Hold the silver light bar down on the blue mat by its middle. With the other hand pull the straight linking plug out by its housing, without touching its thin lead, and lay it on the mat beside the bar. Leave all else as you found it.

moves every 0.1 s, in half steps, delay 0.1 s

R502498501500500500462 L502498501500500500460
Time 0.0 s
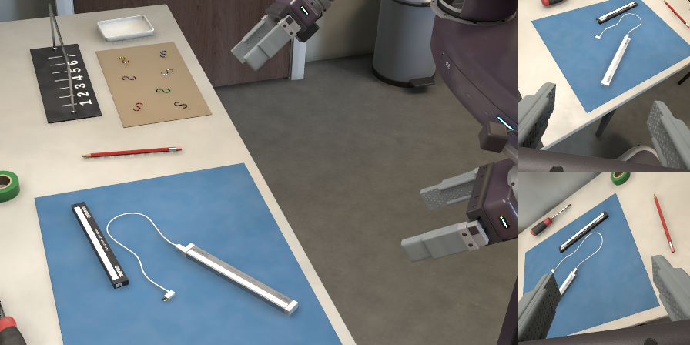C537 R501666547430559460480538590094e553563565 L553661444425560529537502593094e598558428

R497502490500500496500 L493502506494508500460
R490508477500498489500 L481508516486524499460
R478516453499496480500 L458520531474544500460
R464526428501498470500 L437532546459564501460
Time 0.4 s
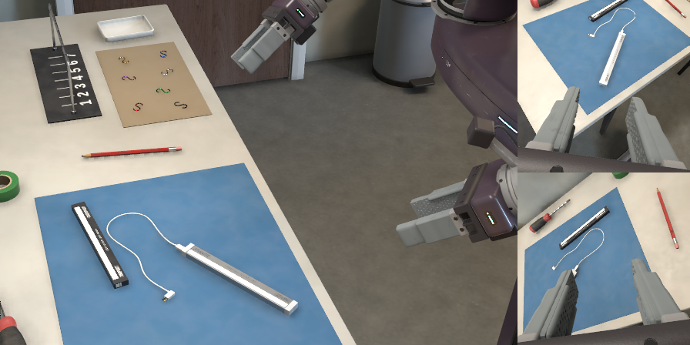C537 R499667543434563459482539590056e552563564 L550663447429563533548508587034e596558430

R455534413501502464500 L423540553452574502481
R453538406504508463500 L417544557449574503500
R454540409505516465500 L416548555450568506500
R459542408506522468500 L417550553453562509500
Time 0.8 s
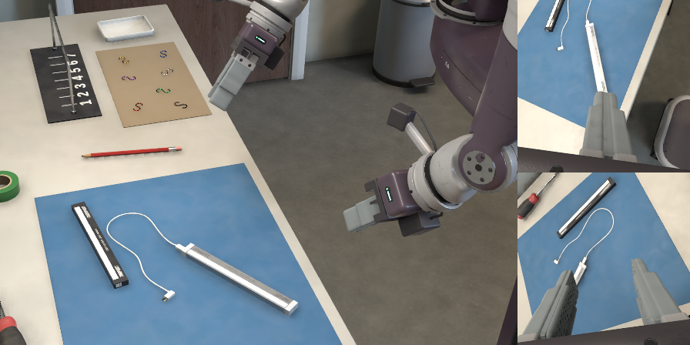C537 R490675525451579463495540591056e543564550 L533672458448575541583533545000e581561440

R460546411509528471500 L418554549455556510500
R463550414510534474500 L420560546456550508500
R467558416509540478500 L421566542458546509500
R471564422510544480500 L425570537460542510500
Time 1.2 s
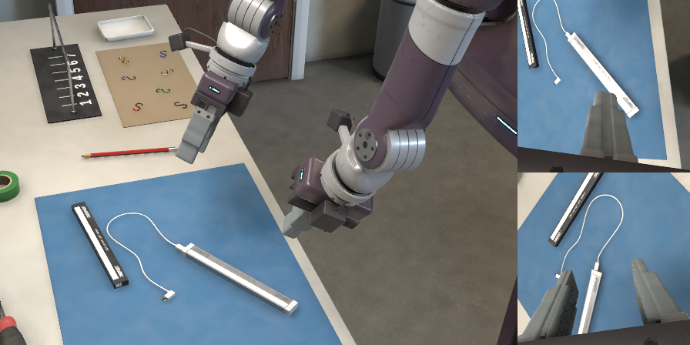C537 R481687506463590478524532592056e534571532 L515685469459585534589545496000e567571451

R479564434508544484500 L437568529465534508500
R490558449507540488500 L451560521470526505500
R498546467507530492500 L466544515477518504500
R503532482506520496500 L480530507486512503500
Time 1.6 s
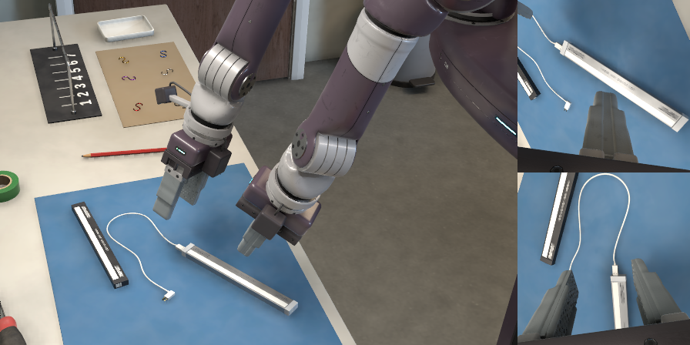C537 R477700493470595495553521582056e530586518 L502699475462590522583544464000e557584460

R503516493503510499500 L490516503492506503500
R503504499500504500500
hold
hold
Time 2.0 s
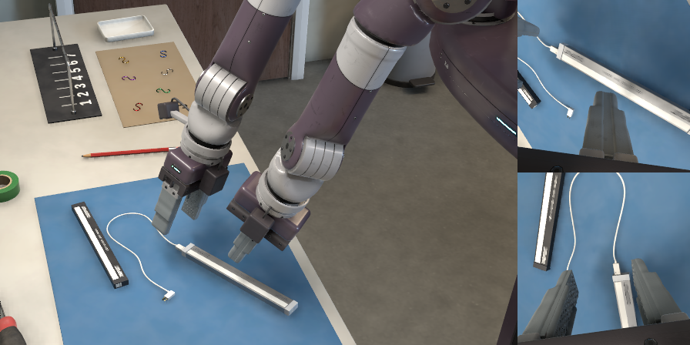C537 R477704492471596499559519578056e530592514 L500702475462590519580543459000e555589462

hold
hold
L503498499
hold
R502496501 L504496500
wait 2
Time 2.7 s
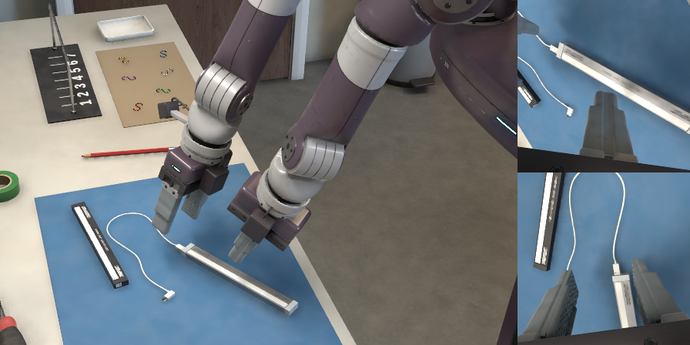C537 R477704492471596499559519578056e530592514 L500702475462590519580543459000e555589462

R502500501500500500463 L501500503
R501506503 L497506507
R502514507 L495512513500502500500
R502524507 L497526514
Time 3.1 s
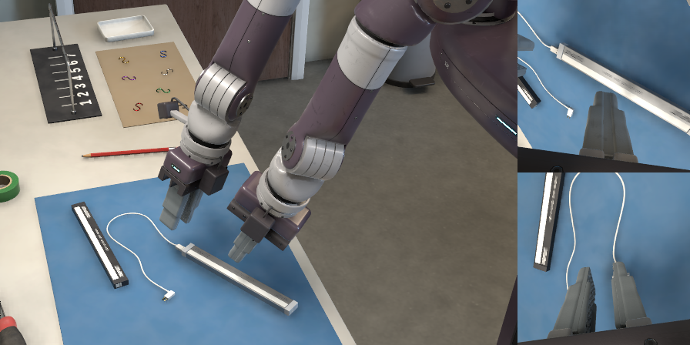C537 R477704492471596499559519578019e530592514 L500703476462590519580543459000e555589463

R500532504 L498536510500502500500
R501534503 L500538504500502500500
R502532501 L501532503
R502528501 L502526501
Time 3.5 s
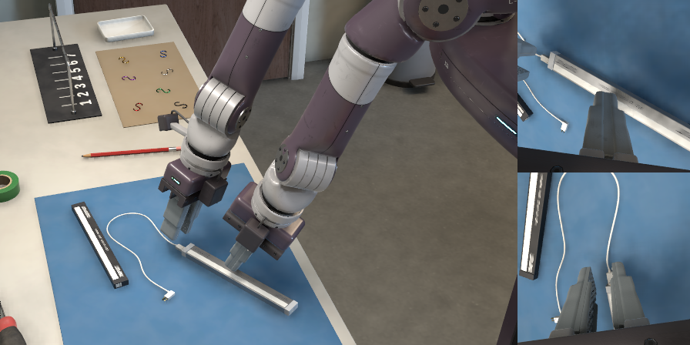C537 R477711493471596499559519578019e529598514 L499710478463591520580542457000e553596464

R502520501 L504520500
R502512501 L503512499
R502508501 L503514499
R500504500
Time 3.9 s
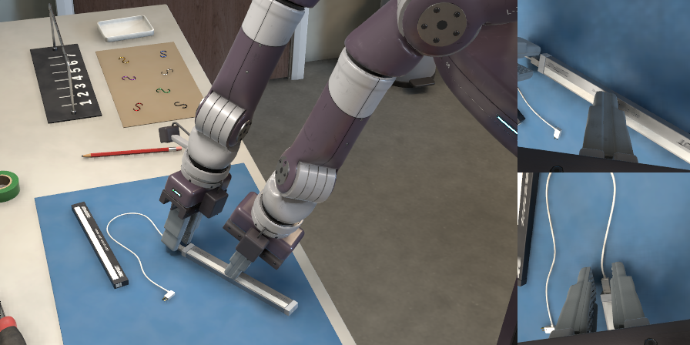C537 R477716493471596499559519578019e528603514 L499713478462590520580543458000e553600464

hold
hold
R501500498500500500481
hold
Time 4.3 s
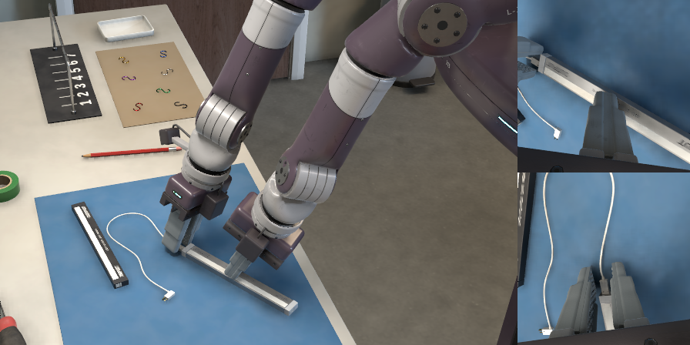C537 R477716493471596499559519578019e528603514 L499713478462590520580543458000e553600463

hold
R500500500
hold
R497500501
R495500502
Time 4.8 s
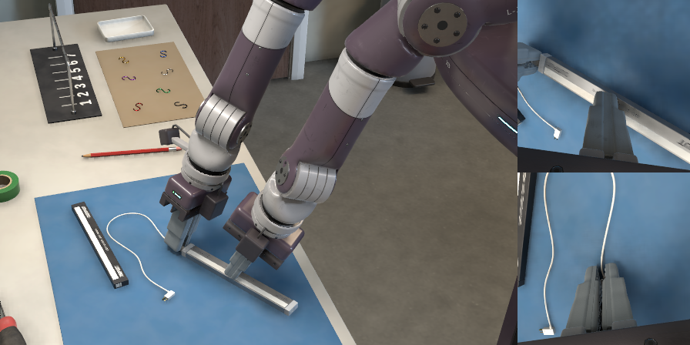C537 R477716493471596499559519578007e528603514 L499713478462590520580543458000e553600463

R491500505
R488500508
R486496509
R486494509
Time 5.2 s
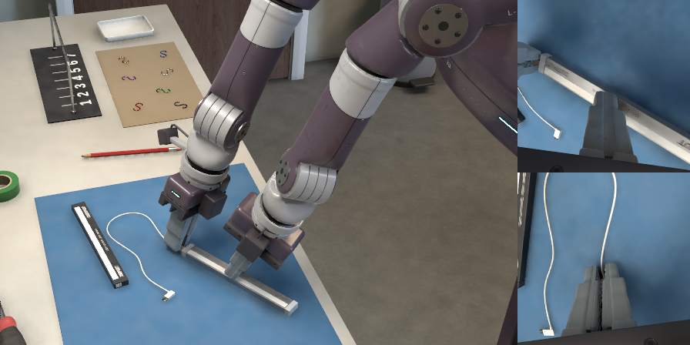C537 R477716494471596498559519578007e527603514 L499713478462590521579544458000e553600463

R491490507
R497486503
hold
hold
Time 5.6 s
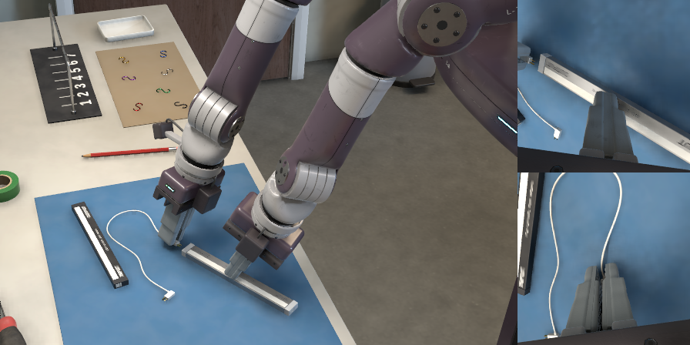C537 R475714495471596499559519578007e526602515 L499713478462590520580543458000e553600463

R498500499
hold
hold
R508498507
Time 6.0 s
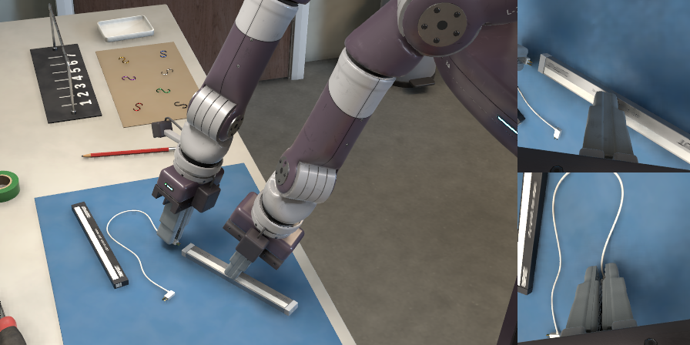C537 R474714495471596499559519578007e526602515 L499713478462590520580543458000e553600463

R516498515
R522500521
R523502524
R518506520
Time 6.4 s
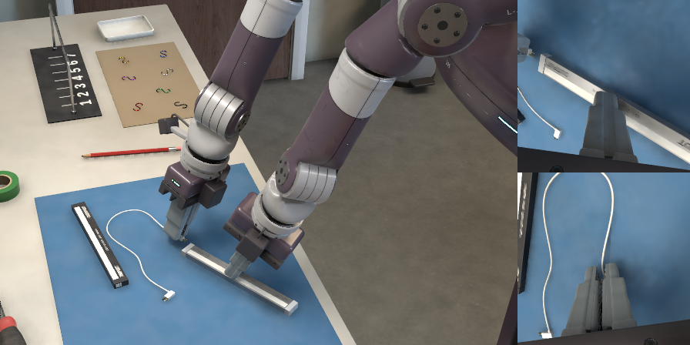C537 R477714498471596499559519578007e528600517 L499713478462590521580543458000e553600463

R513512516
R507512509
R503508503
R500504500
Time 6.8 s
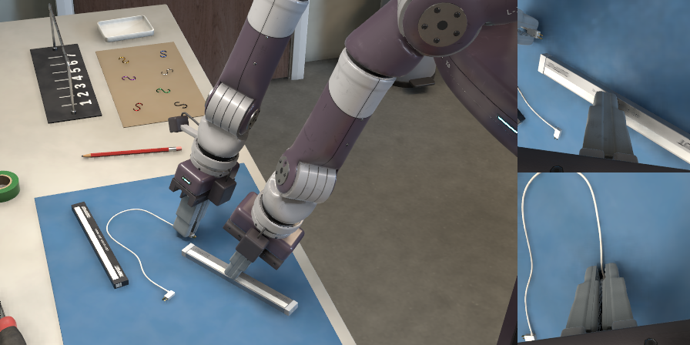C537 R480716501471596499559519578007e529601519 L499713478462590520580543458000e553600463

hold
hold
R500502500500500500510 L503508499
R500502500500500500509 L503500499
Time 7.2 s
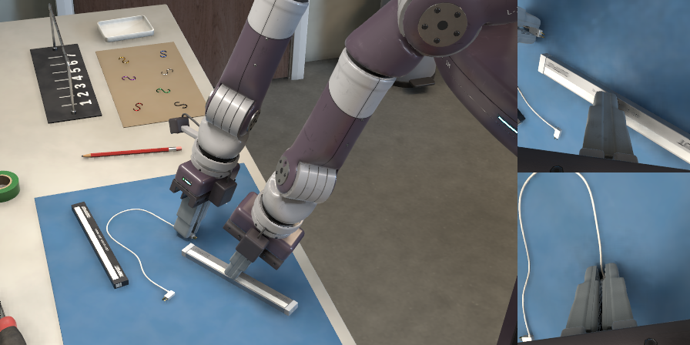C537 R480716501471596499559519578007e529601519 L499713478462590520580543458000e553600463

R500502500 L503490499
R502502501 L503478499
R502494501 L504468501
R502482501 L506466502500502500500
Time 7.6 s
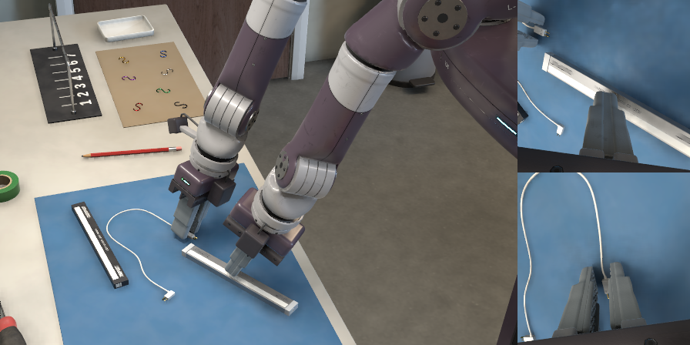C537 R480716501471596499559519578016e529601518 L499710478462590520580543458000e553598464

R501464503 L508468501
R501454503 L512470498
R500460504 L513474499
R499472504 L512482498
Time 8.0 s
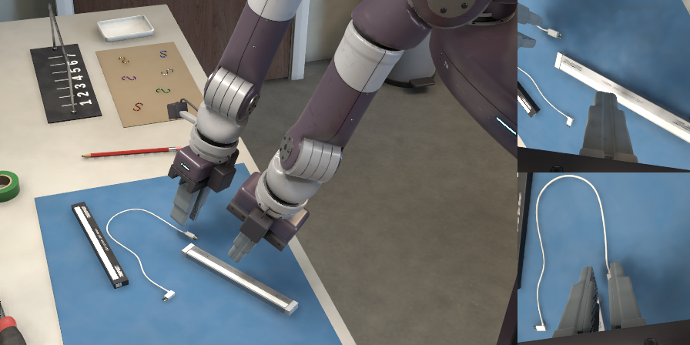C537 R480709502471596499559519578016e530595519 L500703478462590520579543457000e554591463

R497484501 L507492498
hold
hold
L504498501
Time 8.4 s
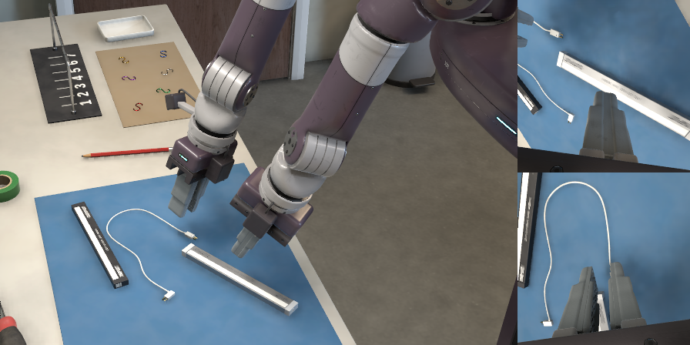C537 R479706502471596499559519578016e530592520 L501702477463590521580543457000e555589463

L504498501
hold
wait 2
L504500501
hold
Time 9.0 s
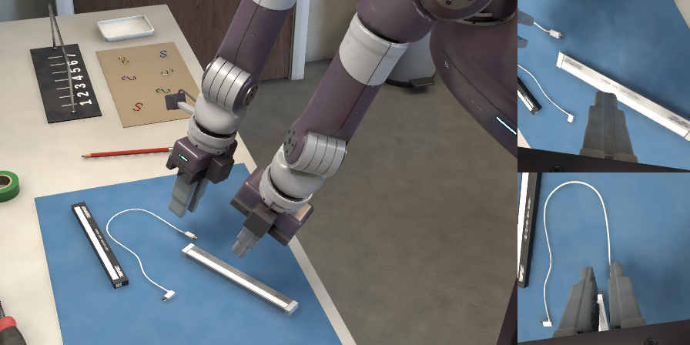C537 R479706502471596499559519578016e529592520 L501702478463591521580542457000e555588463

L502498501
hold
R501486503497500501540 L506486496500500500540
R499466508494498504540 L514462493500500500540
R502442516491498507540 L529438486500500500540
